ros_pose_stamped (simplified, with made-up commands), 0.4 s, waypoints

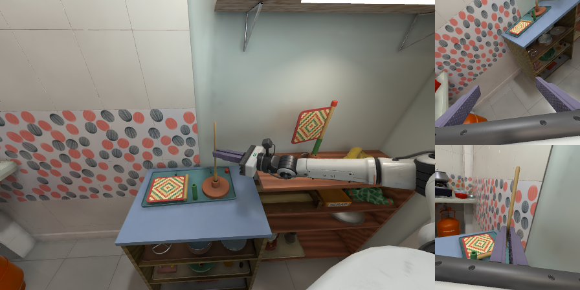R 578 -320 865, 86 49 -12, 50 -87 0, 7. L 357 485 901, 62 -54 -57, -78 -54 -33, 128. Head -32 33. Camera 145 -48 1231, 71 -45 -54, -54 -84 0
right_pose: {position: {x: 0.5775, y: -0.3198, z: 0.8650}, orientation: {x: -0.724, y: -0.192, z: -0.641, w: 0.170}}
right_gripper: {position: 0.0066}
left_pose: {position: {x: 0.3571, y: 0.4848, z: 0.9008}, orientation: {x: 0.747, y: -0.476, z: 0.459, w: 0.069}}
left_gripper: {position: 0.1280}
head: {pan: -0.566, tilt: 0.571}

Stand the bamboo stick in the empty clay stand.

right_pose: {position: {x: 0.5773, y: -0.3202, z: 0.8418}, orientation: {x: -0.724, y: -0.192, z: -0.641, w: 0.170}}
right_gripper: {position: 0.0000}
